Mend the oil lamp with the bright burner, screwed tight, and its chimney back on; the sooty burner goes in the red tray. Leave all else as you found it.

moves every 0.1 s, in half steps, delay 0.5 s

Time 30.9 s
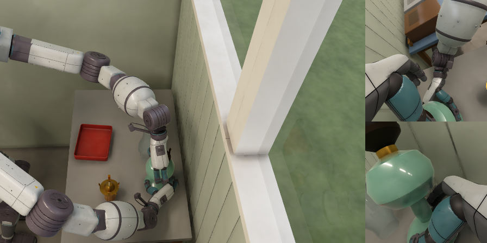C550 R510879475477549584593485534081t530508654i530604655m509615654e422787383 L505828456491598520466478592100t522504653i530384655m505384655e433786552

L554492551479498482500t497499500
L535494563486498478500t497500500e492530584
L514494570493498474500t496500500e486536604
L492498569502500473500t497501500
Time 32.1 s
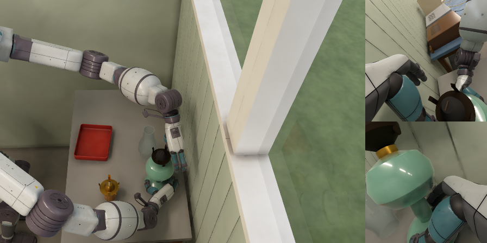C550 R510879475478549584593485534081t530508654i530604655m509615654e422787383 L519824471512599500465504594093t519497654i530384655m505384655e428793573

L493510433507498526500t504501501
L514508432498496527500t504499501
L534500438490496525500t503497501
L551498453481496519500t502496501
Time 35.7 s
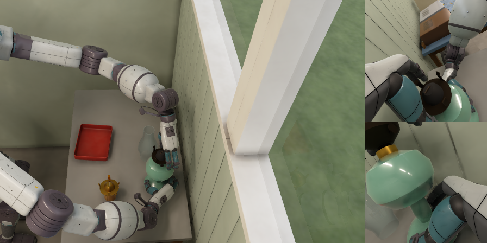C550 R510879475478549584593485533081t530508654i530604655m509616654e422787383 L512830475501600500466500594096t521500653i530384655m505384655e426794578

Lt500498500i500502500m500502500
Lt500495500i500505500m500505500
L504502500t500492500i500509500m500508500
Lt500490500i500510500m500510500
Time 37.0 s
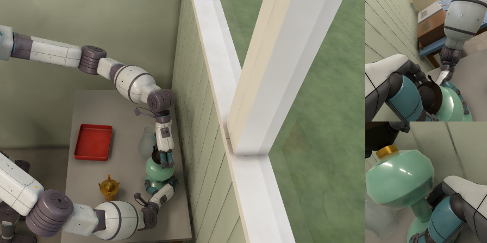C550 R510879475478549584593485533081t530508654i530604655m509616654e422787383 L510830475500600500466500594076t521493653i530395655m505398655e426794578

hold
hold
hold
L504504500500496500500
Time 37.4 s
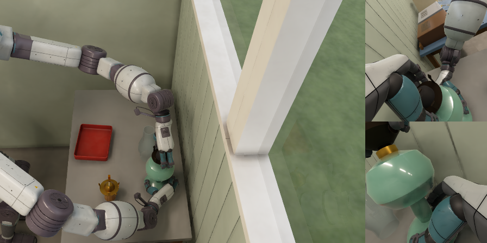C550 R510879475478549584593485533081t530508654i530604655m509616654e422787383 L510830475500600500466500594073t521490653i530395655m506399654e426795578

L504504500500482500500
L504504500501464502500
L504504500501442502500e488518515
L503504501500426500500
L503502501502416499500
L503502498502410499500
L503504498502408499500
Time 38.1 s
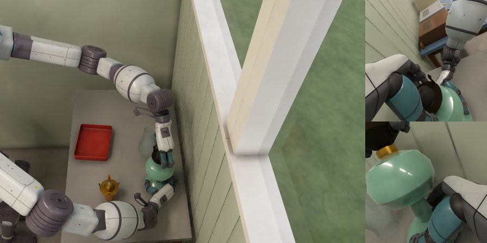C550 R510879475478549584593485533081t530508654i530604655m509616654e422787383 L510830475500600500458500591073t521490653i530396655m506399654e425795580

L503502498500410500500
L503502498502430499500
L503500498503458501500t503484500m499503500
L503496498503470501500e510492475
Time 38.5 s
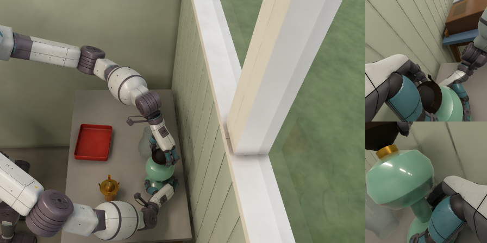C550 R510879475478549584593485533081t530508654i530604655m509616654e422787383 L510830475500600500418500557073t521490653i530395654m506399654e423800580

L502494499503468501500
L502496499503474501500
hold
hold
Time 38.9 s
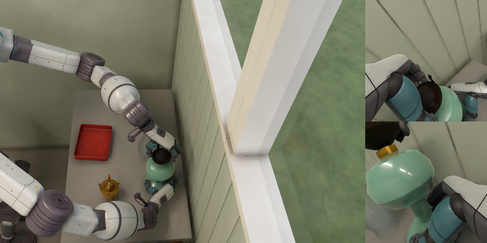C550 R510879475478549584593485533081t530508654i530604655m509616654e422787383 L510830475500600499400500506073t520490653i530395654m506399654e424803572

L503504501500500500500
hold
L504502500
L504486500
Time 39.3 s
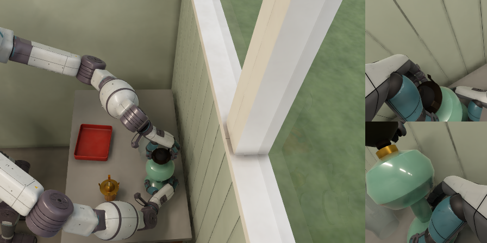C550 R510879475478549584593485533081t530508654i530604655m509616654e422787383 L510829475500600500401500488073t522490653i530395654m505399654e425802568

L504466500
L503438501
L501418502e519456497
L492424505504504500500
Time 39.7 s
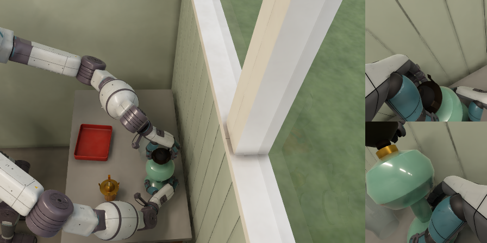C550 R510879475478549584593485533081t530508654i530604655m509616654e422787383 L510829475500600500401500487073t522490653i530395654m505399654e425802568

L477452512509508499500
L456500524517512496500
L437530535522518493500
L424552544526522493500t500484499m501502499e476518567
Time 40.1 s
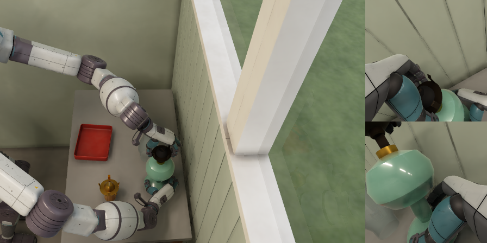C550 R510879475478549584593485533081t530508654i530604655m509616654e422787383 L510820475500600500401500487073t522490653i530395654m505399654e427797567

L420558546529522493500e475514568
L419560544529522493500e474512564
L416560544529522493500e472512560
L415562545529522493500e471512559
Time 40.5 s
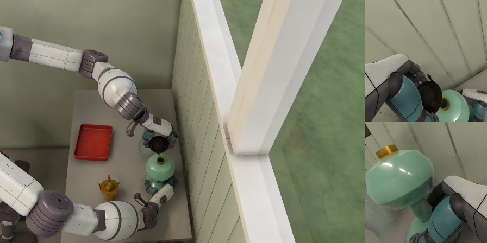C550 R510879475478549584593485533081t530508654i530604655m509616654e422787383 L503812479503600508400504494073t522490653i530395654m505399654e427795574

L416562547529522493500e472510556
L418562545529522493500e471508552
L418562545529522493500e470506550
L416562544529522493500e471506547
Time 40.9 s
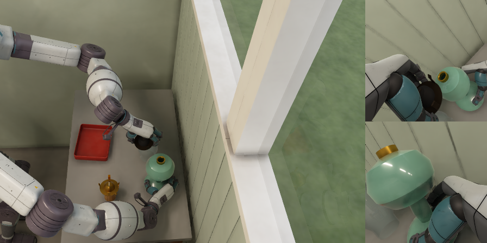C550 R510879475478549584593485533081t530508654i530604655m509616654e422787383 L486823489513596526401510511073t521490653i530395654m506399654e421798588

L416564547529522493500e471508544
L416562547529522493500e471508540
L416562547529522493500e471508537
L416562547529522493500e471510533
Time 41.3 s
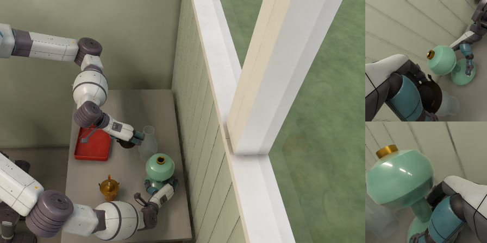C550 R510879475478549584593485533081t530508654i530604655m509616654e422787383 L469835499525587542405513529073t521490653i530395654m506399654e415800599

L414562548529522493500e472512530
L416562547529520493500e472512527
L419564547529520493500e473514524
L432568539525518494500e475518516
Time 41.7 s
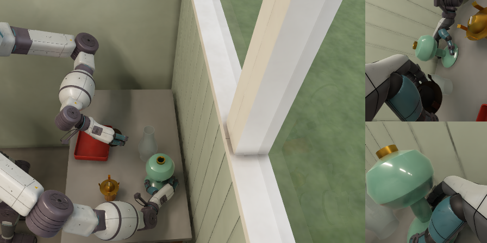C550 R510879475478549584593485533081t530508654i530604655m509616654e422787383 L452847509538576554412511547073t521490653i530395654m506399654e409801608

L450572529517512496500e478524510
L475564516509506499500e486522500
L492554505e491520496
L502538499501500502500e496514493
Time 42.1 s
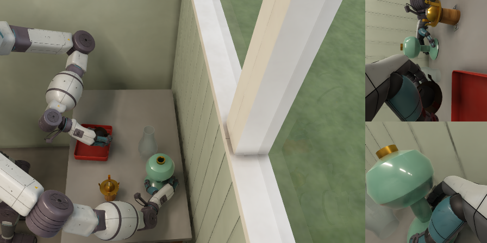C550 R510879475478549584593485533081t530508654i530604655m509616654e422787383 L434858519551561561421505561073t521490653i530395654m506399654e403804614

L504526500
L503516501
L503508501
hold
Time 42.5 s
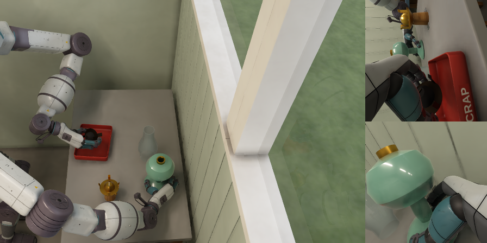C550 R510879475478549584593485533081t530508654i530604655m509616654e422787383 L425871525558553562427500568073t521490653i530395654m506399654e399808615

hold
Lt503484500i500513500m500503500
hold
L504504500
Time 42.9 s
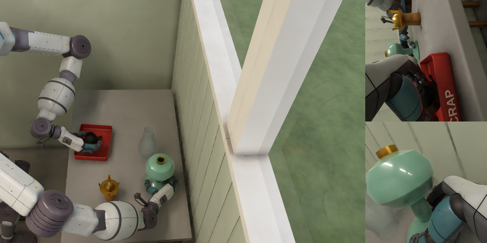C550 R510879475478549584593485533081t530508654i530604655m509616654e422787383 L425876524558553562427500568072t521490653i530395654m506399654e399809614

hold
L504504500
hold
hold
Lt501487499i500511499m500502499
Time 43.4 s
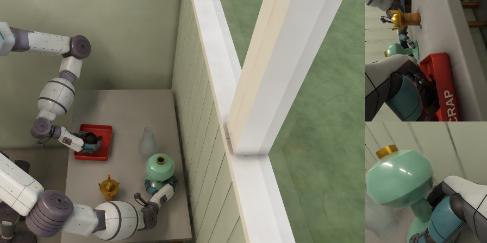C550 R510879475478549584593485533081t530508654i530604655m509616654e422787383 L425876524558553562427500568072t522489654i530395655m506399654e399809614

Lt500495500i500505500m500501500
Lt500501500i500499500m500499500
hold
Li500499500m500499500
Lt500501500i500499500m500499500
Lt500502500i500498500m500497500
Lt500506500i500494500m500493500
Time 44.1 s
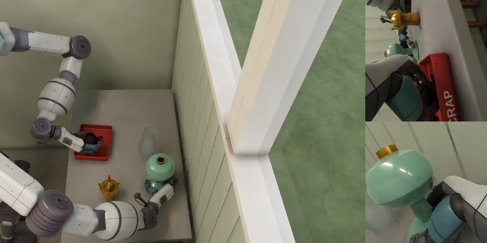C550 R510879475478549584593485533081t530508654i530604655m509616654e422787383 L425876524558553562427500568074t522491653i530394655m506399654e399810614

Lt500509500i499491500m500488500
Lt500511500i499489500m500486501
Lt499511500i500489500m500487501
Lt499508500i500492500m500490500
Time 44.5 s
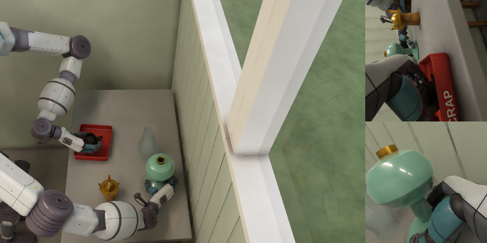C550 R510879475478549584593485533081t530508654i530604655m509616654e422787383 L425876524558553562427500568077t522492653i531392655m506397654e399809614

Li500497500
hold
hold
hold
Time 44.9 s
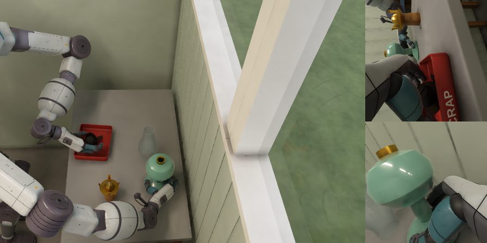C550 R510879475478549584593485533081t530508654i530604655m509616654e422787383 L425876524558553562427500568104t522504654i530379655m506381655e399809614

hold
L503500501
hold
L503486501
L503466501
L507438496498500501500e513474506
L510418489497498502500e520468502
